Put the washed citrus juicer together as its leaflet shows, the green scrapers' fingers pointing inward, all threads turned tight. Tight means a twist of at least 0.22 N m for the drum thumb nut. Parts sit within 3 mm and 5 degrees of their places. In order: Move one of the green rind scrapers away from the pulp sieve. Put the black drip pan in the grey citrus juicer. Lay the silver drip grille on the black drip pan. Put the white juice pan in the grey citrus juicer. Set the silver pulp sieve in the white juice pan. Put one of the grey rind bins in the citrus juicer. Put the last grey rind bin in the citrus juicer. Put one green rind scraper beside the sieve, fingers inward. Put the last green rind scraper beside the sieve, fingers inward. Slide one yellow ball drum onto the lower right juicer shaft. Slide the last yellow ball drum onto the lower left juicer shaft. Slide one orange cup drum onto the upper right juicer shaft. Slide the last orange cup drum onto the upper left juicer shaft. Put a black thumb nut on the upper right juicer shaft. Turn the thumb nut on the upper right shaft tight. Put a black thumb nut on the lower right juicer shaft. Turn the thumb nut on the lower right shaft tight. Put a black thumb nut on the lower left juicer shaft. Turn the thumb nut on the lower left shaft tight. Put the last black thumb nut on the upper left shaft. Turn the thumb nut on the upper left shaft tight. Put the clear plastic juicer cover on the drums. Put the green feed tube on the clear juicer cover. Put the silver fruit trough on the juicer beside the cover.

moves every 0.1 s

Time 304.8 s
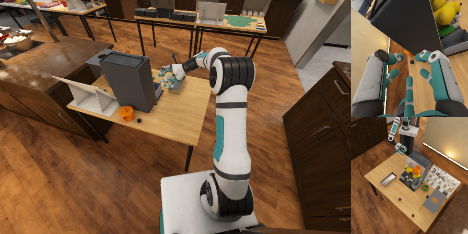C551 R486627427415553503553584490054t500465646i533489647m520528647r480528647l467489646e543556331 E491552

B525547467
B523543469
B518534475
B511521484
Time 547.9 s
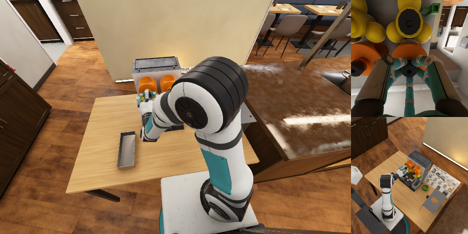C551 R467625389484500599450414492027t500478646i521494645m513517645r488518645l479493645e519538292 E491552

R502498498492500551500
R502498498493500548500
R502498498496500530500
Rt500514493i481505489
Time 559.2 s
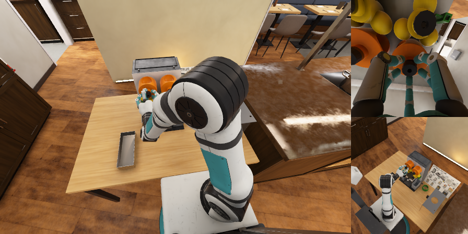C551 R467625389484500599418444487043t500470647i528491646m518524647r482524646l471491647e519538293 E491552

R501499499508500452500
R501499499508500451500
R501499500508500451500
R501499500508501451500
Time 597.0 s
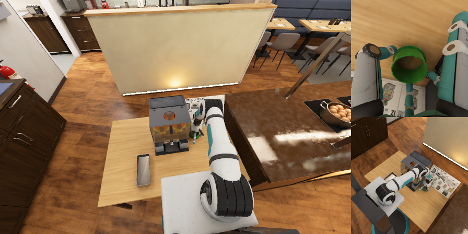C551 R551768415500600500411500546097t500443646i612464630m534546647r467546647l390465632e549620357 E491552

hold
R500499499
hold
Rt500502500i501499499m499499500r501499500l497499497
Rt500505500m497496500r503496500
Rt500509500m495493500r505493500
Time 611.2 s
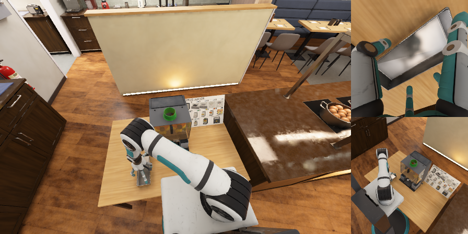C551 R440763333500600500401500485129t500427646i611464631m543559647r457559647l388464630e472606314 E491552

R501512499
R501507499
hold
R501500500
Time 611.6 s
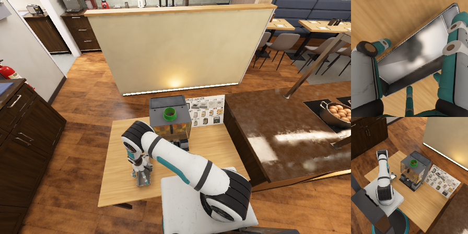C551 R440768333500600500401500485129t500427646i611464631m543559647r457559647l388464630e472610314 E491552

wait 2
Rt500502500m499499500r501499500l499500499
Rt500506500m497496500r503496500
Rt500509500m495493500r505493500
Rt500511500m494491500r506491500
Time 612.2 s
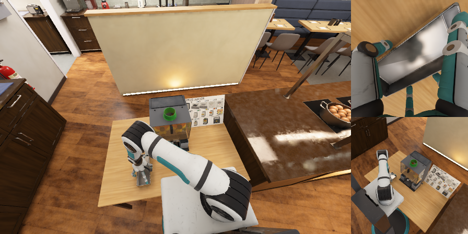C551 R440769333500600500401500485120t500433646i611464631m540555647r460555647l389464631e472610314 E491552

Rm493491500r507491500
Rt500494500m493491500r507490500l498499498
Rt500499501i501499499m498497500r502497500
Rt500513500i499500501m494491500r506491500l501500501
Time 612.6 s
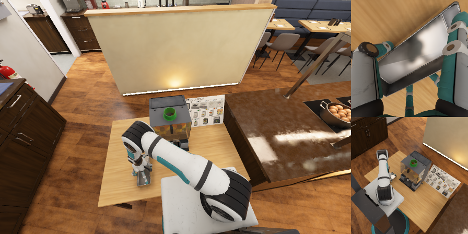C551 R440769333500600500401500485106t500432647i611464631m534547647r466547647l388464631e472610314 E491552

Rt500526497i496501504m489484497r511484497l505501504
Rt500527497i493502506m487482497r513482497l508502506
Rt500531494i493503506m485477494r516476494l507502506
Ri494502505l506502505
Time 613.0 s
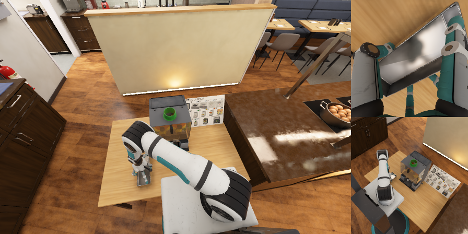C551 R440769333500600500401500485101t500437647i606465636m532547647r468547647l395466636e471610314 E491552

Ri495502504m486477494r514476494l506502504
Rl504502503
hold
Ri498500501m487477495r513476495l504502503
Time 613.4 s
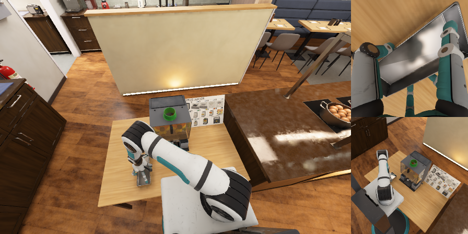C551 R440769333500600500401500485101t500437646i601467639m531546646r469547646l400468640e472610314 E491552

hold
R501497499m488477495r512476495l503501502
R501495499i498501501
R501491499i497501502
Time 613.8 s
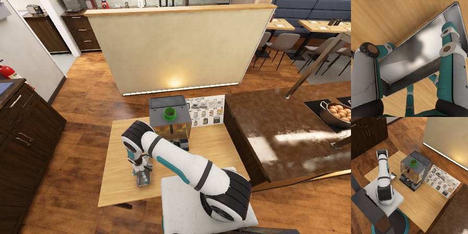C551 R440768333500600500401500485101t500437646i598468641m531546646r469546647l404469642e472610314 E491552

R500487500
R500484500i497501502m488476495
R502482499
R501483499
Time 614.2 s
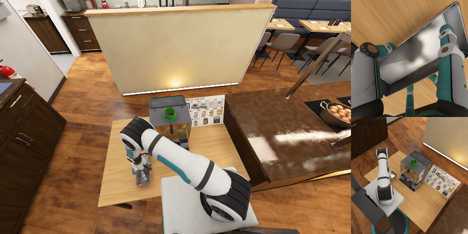C551 R440761333500600500401500485101t500437646i595469643m531546646r469546647l403469642e472604314 E491552

R501486499m489476495r511475495
R501490500
hold
hold
hold
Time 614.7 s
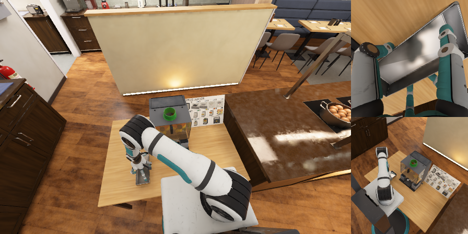C551 R440758333500600500401500485100t500436646i595469643m531546646r469546647l403469642e473601314 E491552

R499490503500501500500
R497481509500501499500
R495471516501501498500
R493463520501502498500
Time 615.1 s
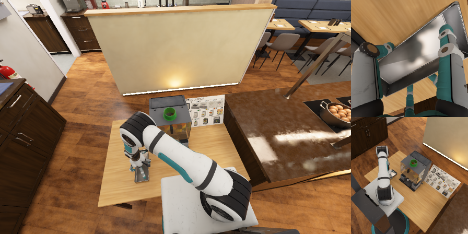C551 R439751337501600501401501486100t500436646i595469643m531546646r469546647l403469642e475596314 E491552

R492455524502503499500
R492451527503503499500m490476495r510475495
R491448528503503499500
R491448528504502499500
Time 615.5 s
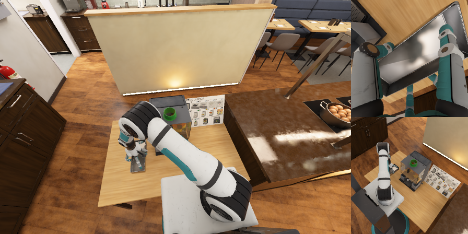C551 R434731349503600504400503490100t500436646i595469643m531545646r468546647l403469642e480583315 E491552

R492448528505503499500
R492448528505504500500
R492447528505504500500
R494448528505505500500
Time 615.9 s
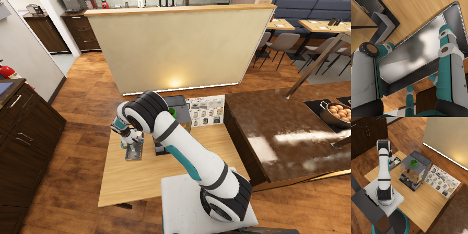C551 R430708362503599511400504496100t500436646i595469643m531545646r468546647l403469642e486572313 E491552

R497448528506507501500t500532495m491476495
R499448529506508501500
R502449530505509501500r509475494
R507450532505511501500
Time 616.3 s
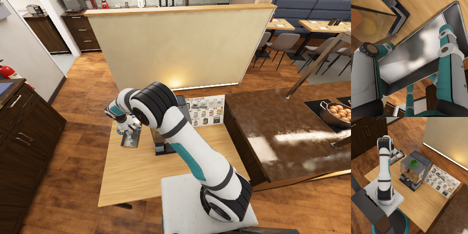C551 R430686376504598519400502509100t500436646i595469643m531545646r468546647l403469642e493564312 E491552

R512453533504514501500
R517456534503517501500
R524460535501519501500
R530464536500521501500
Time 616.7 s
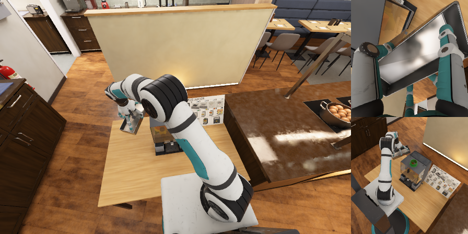C551 R437667392507597521406500533100t500436646i595469643m531545646r468545647l403469642e499561315 E491552

R535470536499522502500
R538474536498523502500
R542478536497524502500m492475495
R545482535497524503500
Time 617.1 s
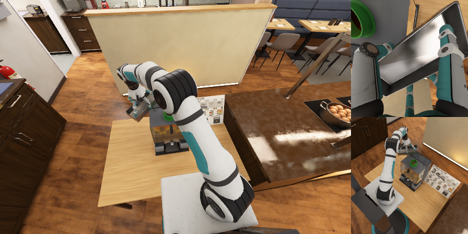C551 R453655408511598514424499565100t500436646i595469643m531545646r468545647l403469642e506561322 E491552

R548486533496525504500
R549489532496525504500r508475495
R549495530496525505500
R548501527496525505500
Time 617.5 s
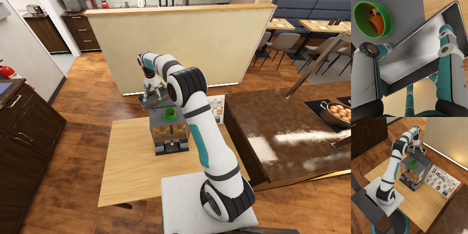C551 R474652422507600504454500589100t500436646i595469643m532545647r469545647l403469642e515565331 E491552

R542508522496522505500
R534514517497518504500
R523517511499513503500
R514517505500508502500
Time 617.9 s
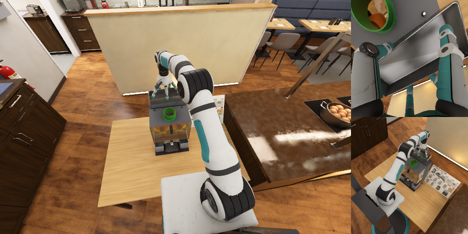C551 R488658430501600498481502598100t500436646i595469643m532545647r468545647l403469642e522571338 E491552

R507513501500504501500
R503508499m492476495r507475495
R502503499
R502500499
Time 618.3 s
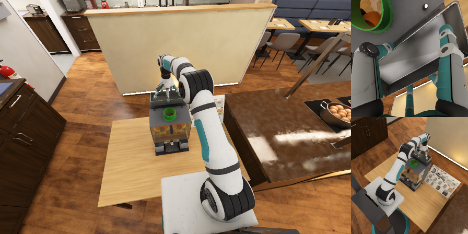C551 R490663431500600498485502599100t500436646i595469643m531545647r468545647l403469642e522572339 E491552

hold
hold
R501498498500501500500
hold
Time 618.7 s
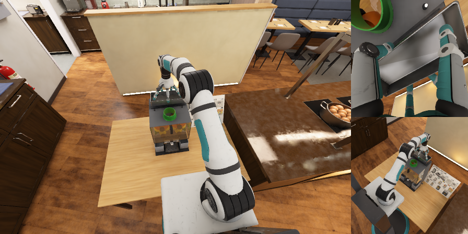C551 R490663431500600498486502599100t500436646i595469643m531545646r468545647l403469642e522572339 E491552

hold
hold
R501500499m493476495r506475495
R501502499501500500500
R501505499
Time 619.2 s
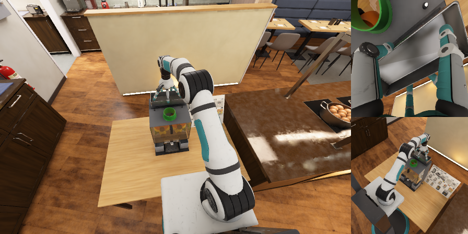C551 R490664431500600498486502599100t500436646i595469643m531545646r468545647l403469642e522572339 E491552

R501506499501499501500
R501507499501499501500
R501505499501500500500
R501504499
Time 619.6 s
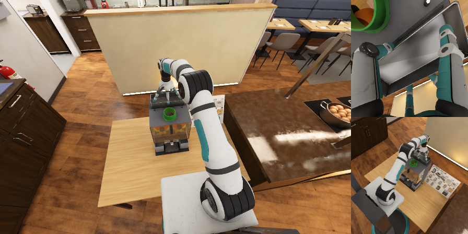C551 R490668431500600500485500599100t500436646i595469643m531545646r468545647l403469642e522573340 E491552

R501502499
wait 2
R502499499t500525497m492484497r508483497
Rt500508500m498494500r502493500
Rt500499500m501500500r499500500
Rm501500500r499500500
R501499498m501500500r499500500
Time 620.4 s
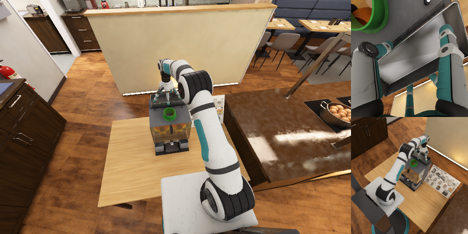C551 R490669432500600500485500599105t500433646i595469643m532547647r467547647l403469642e522573340 E491552

Rt500500501m501500500r499500500
Rt500498500m502502500r498502500
Rt500494500i506498496m506507500r494507500l495498496
Rt500492499i510497493m511513499r489512499l491497494
Rt500490500i513496490m510512500r490512500l487496490
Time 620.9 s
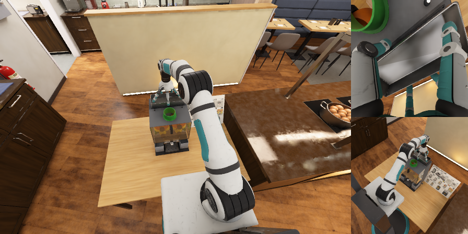C551 R490669431500600500485500599124t500426646i601467639m539555647r460555647l398467638e522573340 E491552

Rt500492500i512496491
Rt500496500i509497493l492497493
Rt500501500
Rt500503500i502499498
Rt500503500i501500499
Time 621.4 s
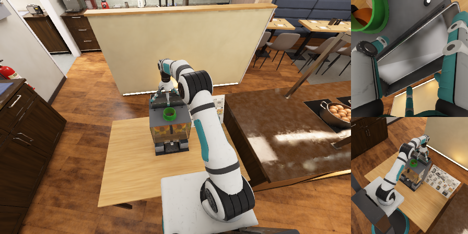C551 R490669431500600500485500599135t500423646i611464631m544561647r456561647l388464630e522573340 E491552

Rt500502500i502500498l499500499
hold
Ri503499497
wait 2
R502496499
R502491499
R501485499
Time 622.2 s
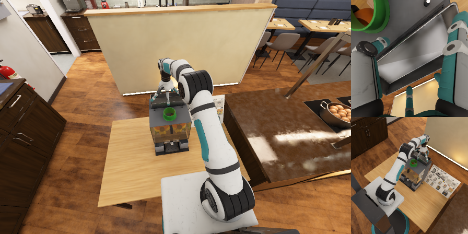C551 R490667432500600500485500599134t500424646i611464630m544561647r456561647l387464629e522572340 E491552

R501480498
R502473496
R504468492
R507467485
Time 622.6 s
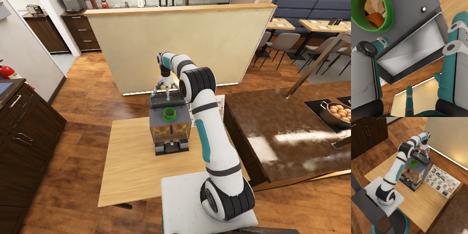C551 R490658431500600500485500599134t500424646i611464630m544561647r456561647l387464629e523567336 E491552

R509470479
R510475474
R510481472
R509487476
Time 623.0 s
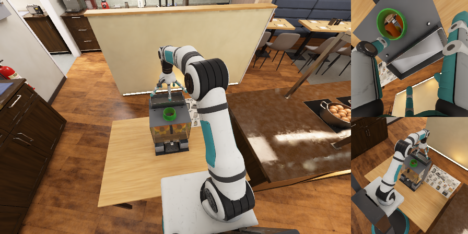C551 R494645420500600500485500599134t500424646i611464630m544561647r456561647l387464629e527555326 E491552

R507492482
R504496490
hold
hold
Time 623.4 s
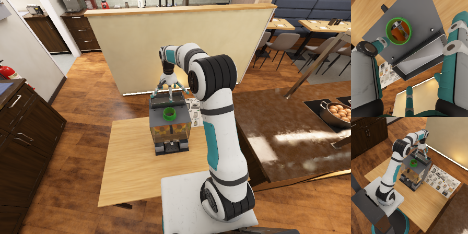C551 R495643415500600500485500599134t500424646i611464630m544561647r456561647l387464629e528551323 E491552

R502499499
hold
hold
hold
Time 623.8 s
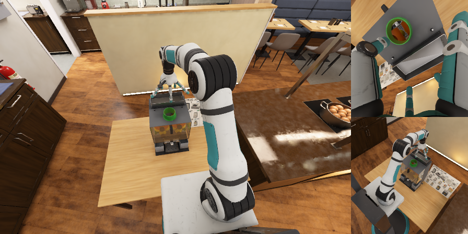C551 R495643415500600500485500599134t500424646i611464630m544561647r456561647l387464629e528551323 E491552

hold
hold
hold
hold
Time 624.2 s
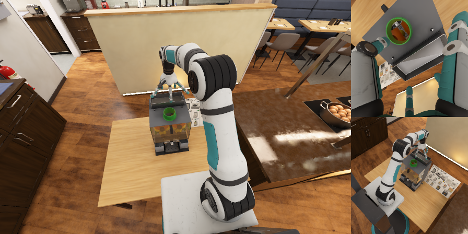C551 R495643415500600500485500599134t500424646i611464630m544561647r456561647l387464629e528551323 E491552

done
